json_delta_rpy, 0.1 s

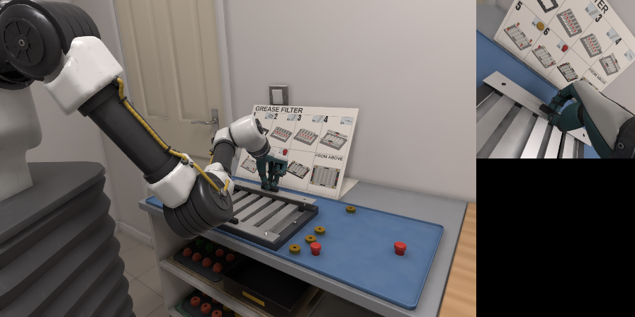R 469 -443 918, 1 -2 -100, 86 -51 2, 7, tips 15 35 124, 24 57 125, 7 57 126, -10 42 56, -22 42 51. Base. Camera -397 -511 1284, 94 17 -30, 16 -98 -7

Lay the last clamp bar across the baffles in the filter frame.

{"arm": {"position": {"x": 0.5, "y": 0.0, "z": -3.3}, "rotation": {"roll": 0.0, "pitch": 0.1, "yaw": -0.2}, "grip": 0.00}}
